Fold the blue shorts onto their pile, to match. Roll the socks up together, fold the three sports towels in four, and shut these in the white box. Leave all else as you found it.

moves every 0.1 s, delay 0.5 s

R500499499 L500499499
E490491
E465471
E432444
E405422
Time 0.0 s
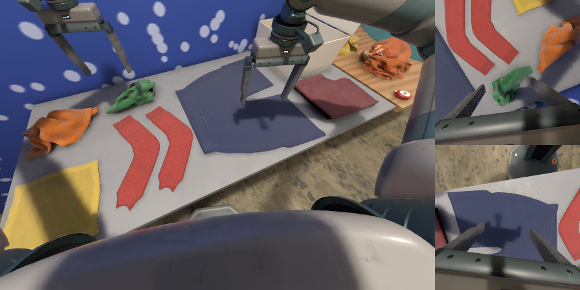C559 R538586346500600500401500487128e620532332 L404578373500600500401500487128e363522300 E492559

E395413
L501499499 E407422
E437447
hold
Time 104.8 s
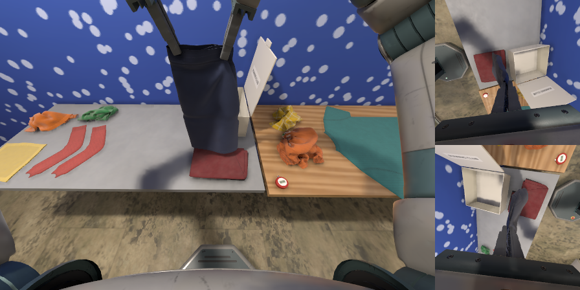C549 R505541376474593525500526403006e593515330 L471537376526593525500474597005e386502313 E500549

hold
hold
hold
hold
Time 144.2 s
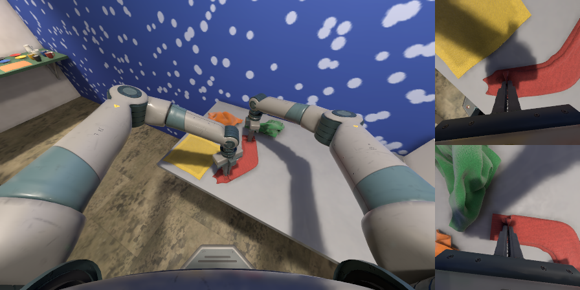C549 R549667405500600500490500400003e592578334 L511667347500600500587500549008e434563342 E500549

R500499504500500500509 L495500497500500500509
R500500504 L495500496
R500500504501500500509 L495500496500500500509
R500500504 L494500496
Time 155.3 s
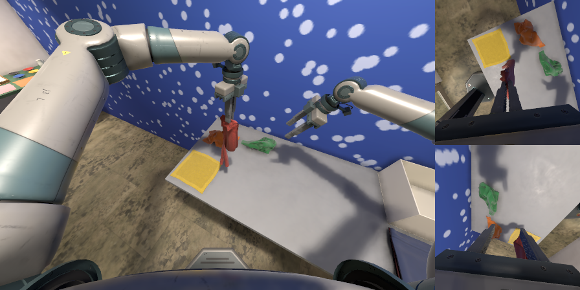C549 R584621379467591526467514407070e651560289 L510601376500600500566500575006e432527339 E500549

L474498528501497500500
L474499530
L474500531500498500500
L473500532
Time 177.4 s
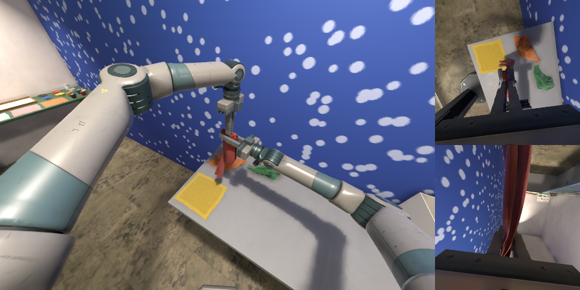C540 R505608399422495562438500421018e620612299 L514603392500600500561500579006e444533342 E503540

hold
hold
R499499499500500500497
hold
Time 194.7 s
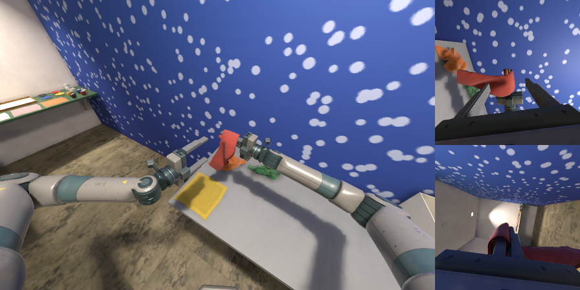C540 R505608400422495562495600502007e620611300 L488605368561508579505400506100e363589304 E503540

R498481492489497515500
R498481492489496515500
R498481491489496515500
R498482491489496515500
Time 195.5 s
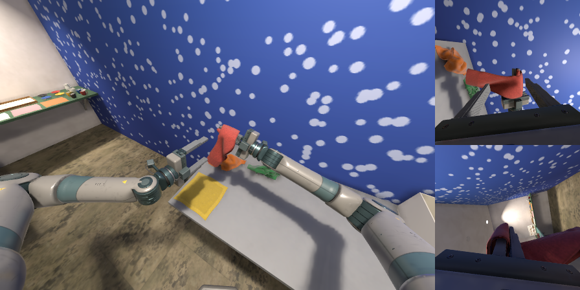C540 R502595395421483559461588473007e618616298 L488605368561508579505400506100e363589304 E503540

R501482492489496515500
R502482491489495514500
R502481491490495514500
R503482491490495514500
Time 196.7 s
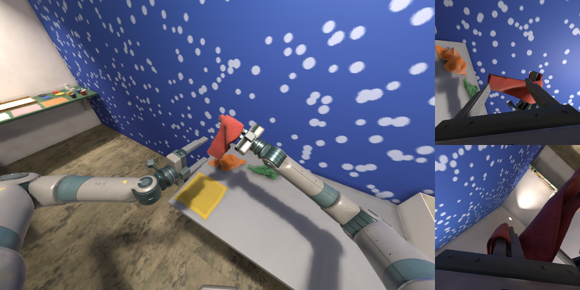C540 R503577387425466557434542438006e614624294 L488605368561508579505400506100e363589304 E503540

R507483491491494514500
R507484491491494513500
R505489493494495509500
hold
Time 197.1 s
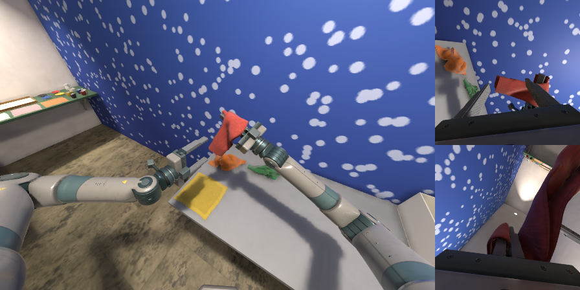C540 R505571385427461556433522429006e613626292 L488605368561508579505400506100e363589304 E503540

hold
hold
hold
hold
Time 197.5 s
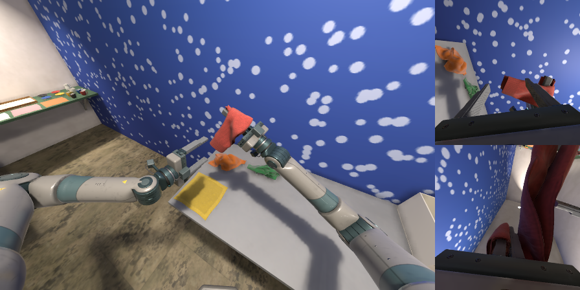C540 R508566382430456556437502422006e612628290 L488605368561508579505400506100e363589304 E503540

R501499498
hold
hold
R501499499
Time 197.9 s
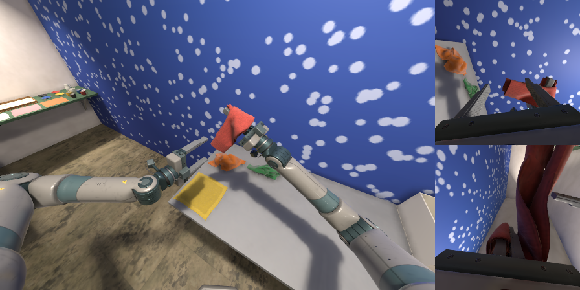C540 R508565382430455555438500421006e612628290 L488605368561508579505400506100e363589304 E503540

hold
hold
hold
hold
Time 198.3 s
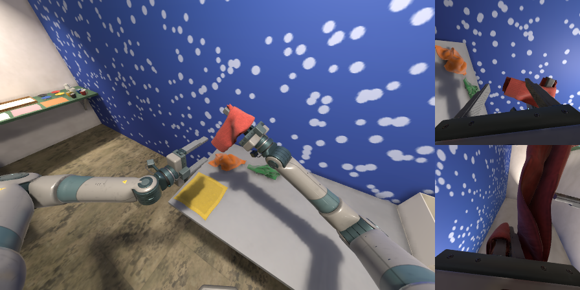C540 R508565382430455555438500421006e613628290 L488605368561508579505400506100e363589304 E503540

hold
hold
hold
hold
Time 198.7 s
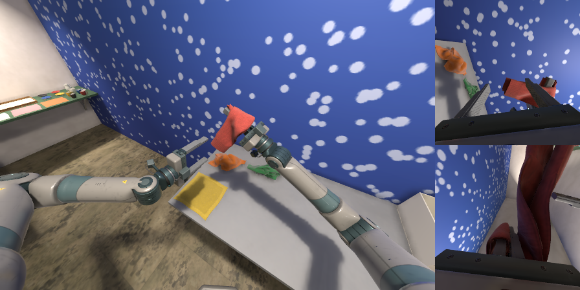C540 R508565382430455555438500421006e613628290 L488605368561508579505400506100e363589304 E503540

hold
hold
hold
hold
hold
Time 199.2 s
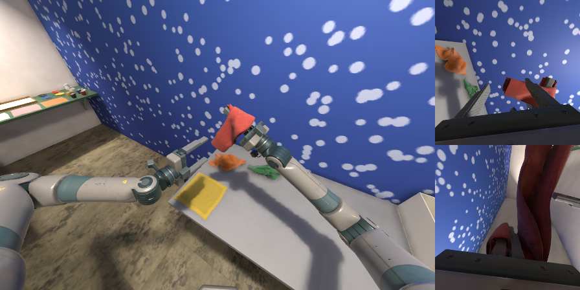C540 R508565382430455555438500421006e613628290 L488605368561508579505400506100e363589304 E503540

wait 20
R501499498487492509500
R501499498475484519500
R501499498467479526500
R500499499465478528500
R500499499465478528500
R500499498465477527500
R500499498465477527500
R501498498465478527500
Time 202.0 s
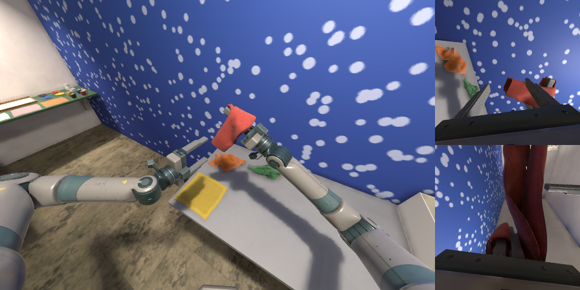C540 R508565382430455555458464417006e613627290 L488605368561508579505400506100e363589304 E503540

R500499498465478528500e503495503
R500499498465478528500e507490505
R500498499466478527500
R500498498465477527500e514481508
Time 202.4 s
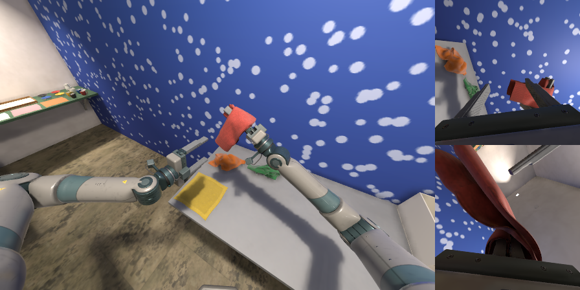C540 R508565382430455555500423437006e614627291 L488605368561508579505400506100e363589304 E503540

R500497498465477527500
R500498497465477528500e511483507
R500498498465478528500
R499499497467479526500
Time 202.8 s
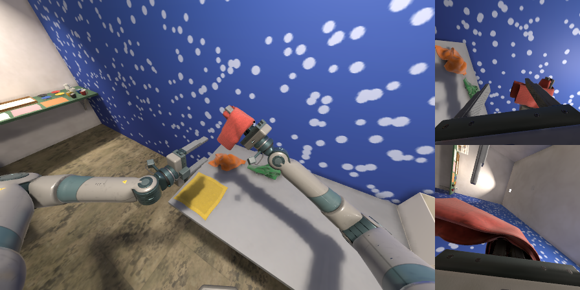C540 R508565382430455556537411474006e615625291 L488605368561508579505400506100e363589304 E503540

R499498498477485518500
hold
hold
hold
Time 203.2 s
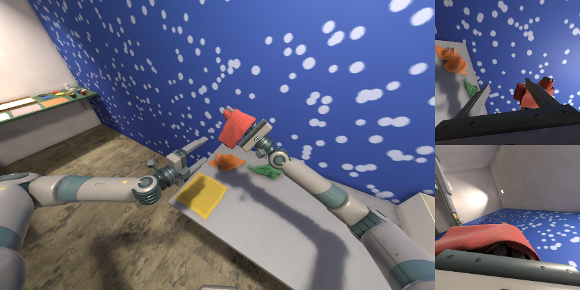C540 R509565382430455555566429526006e619620293 L488605368561508579505400506100e363589304 E503540

hold
hold
hold
hold
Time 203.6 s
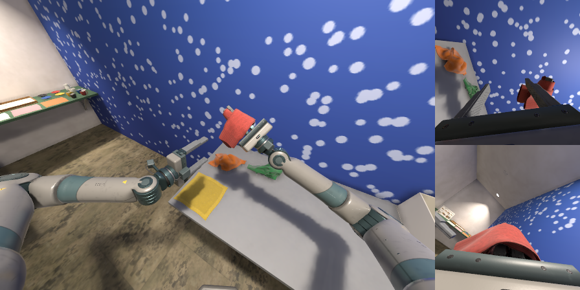C540 R508565382430455555571448547006e620619294 L488605368561508579505400506100e363589304 E503540

hold
R500503500494497503500e501498502
R499507503488495507500
R499511505483493509500
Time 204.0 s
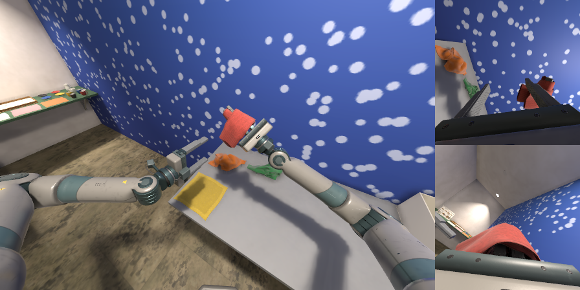C540 R508565382430455555571447547006e620619294 L488605368561508579505400506100e363589304 E503540

R498512506482492509500e497501501
R498512506483492509500e498500501
R498511505483493509500e497501501
R498512505483493509500e497502501
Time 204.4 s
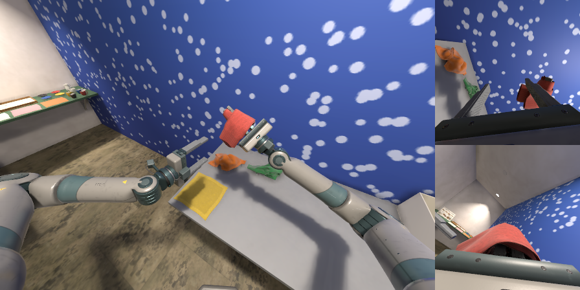C540 R508566383430456556571453552006e620618294 L488605368561508579505400506100e363589304 E503540

R498512504482493510500e497502501
R498512504483493510500e497502501
R498511504483493510500e497502501
R498511504483493509500e497502501
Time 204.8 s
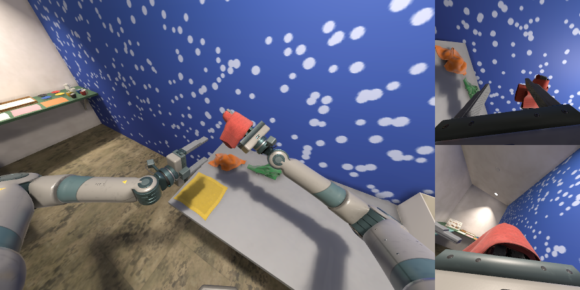C540 R508571386429460558570474567006e619619294 L488605368561508579505400506100e363589304 E503540

R498511504483494510500e497501501
R498511503483494510500
R498511503483494510500
R498511502483493510500
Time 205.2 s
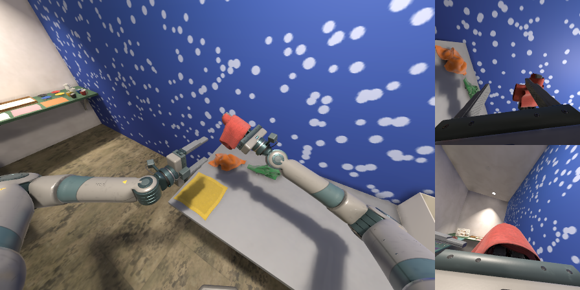C540 R507576388429464560565498576006e619619294 L488605368561508579505400506100e363589304 E503540

R498512502483493510500
R498512502482494510500
R498511502483494510500
R498510502483494511500
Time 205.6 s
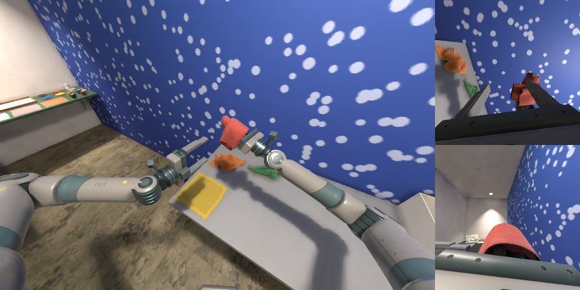C540 R506581389428468562557522579006e619619294 L488605368561508579505400506100e363589304 E503540

R498511501483494511500
R498510501483495511500
R498510501483495510500
R498509501483495510500
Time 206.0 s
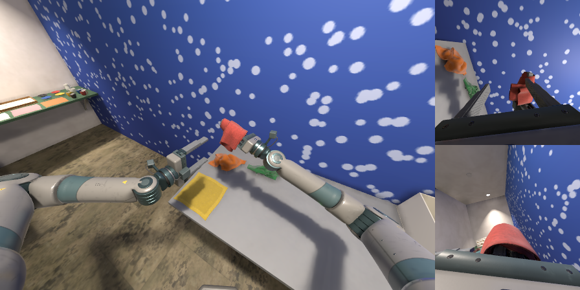C540 R505585391427473562547546575006e619619294 L488605368561508579505400506100e363589304 E503540

R498509501483494511500
R498510501483494511500
R498510500483495511500
R499509500483495511500
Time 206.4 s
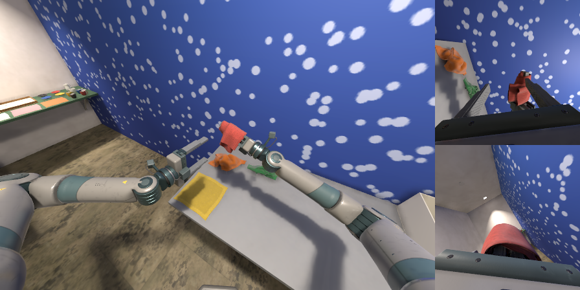C540 R504590392426476562534567566006e618620294 L488605368561508579505400506100e363590304 E503540

R499509500483495511500
R498509500483495511500
R498508500483496511500
R498508500483496511500
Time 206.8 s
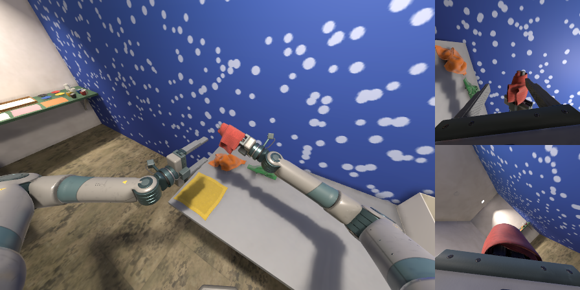C540 R504593393425479562519583552006e617620294 L488605368561508579505400506100e363589304 E503540

R499508500484496511500
R499508500484495512500
R499507500484496511500
R499504499489497508500
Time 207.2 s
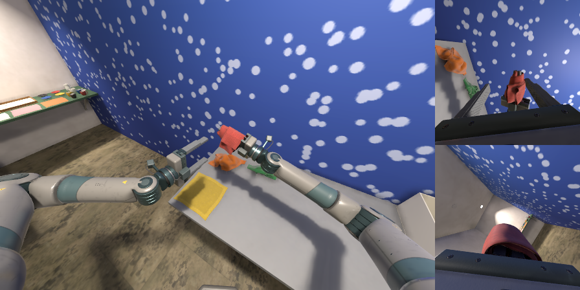C540 R503597393424481562504594534006e617620294 L488605368561508579505400506100e363590304 E503540

hold
hold
hold
hold
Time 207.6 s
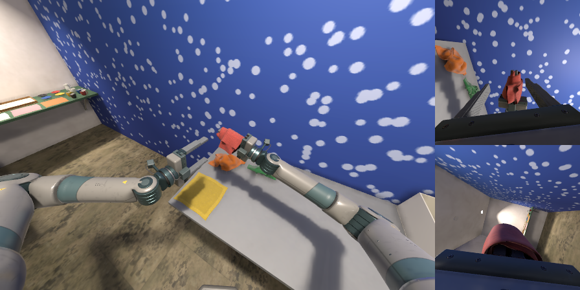C540 R502600393423483561489598513006e616621294 L488605368561508579505400506100e363589304 E503540

R501499499
hold
hold
hold
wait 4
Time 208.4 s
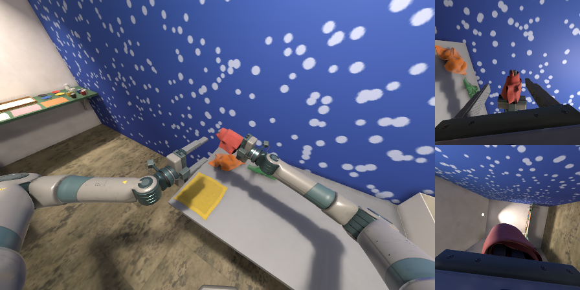C540 R502601393423483561485598509006e616622294 L488605368561508579505400506100e363590304 E503540

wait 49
L501493498497500502497
L502488498495500504500
L503481498492500506500
L504479499491500507496
L505476498490500508500
L504475498489500509497
L504475497488501509500e508443518
L504475497487501510500e511440517
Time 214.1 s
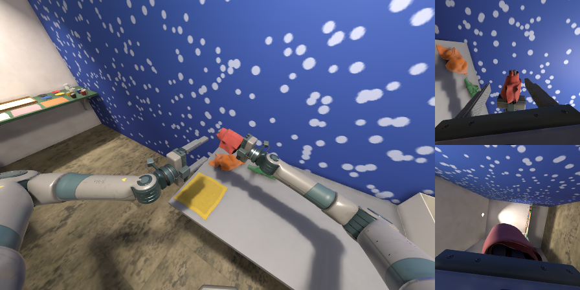C540 R502601393423483561485598509006e616622294 L488603368561513578508401510097e364584307 E503540

L505476496487500510500e512441515
L505478496487500510495
L505482496487500510500
L506487496487500510500
